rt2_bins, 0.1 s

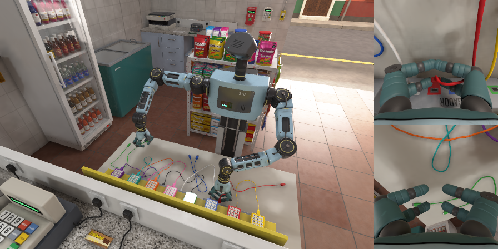R 322 -516 99, -1 1 -100, 87 -49 -1, 21, tips 19 -19 109, 19 18 109, -19 18 109, -19 -18 109. L 485 42 15, 24 2 -97, 0 100 2, 0, tips 19 3 108, 19 -6 110, -19 -12 108, -19 13 108. Base. Camera 1133 87 1013, -75 -28 -61, -35 94 0

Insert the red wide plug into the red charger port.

0 126 107 123 128 128 92 207 128 128 128 128 128 128 128 128 128 128 128 128 128 128 128 128 128 128 254 128 128 128 128 128 128 128 128 128 128 128 128 128 128 128
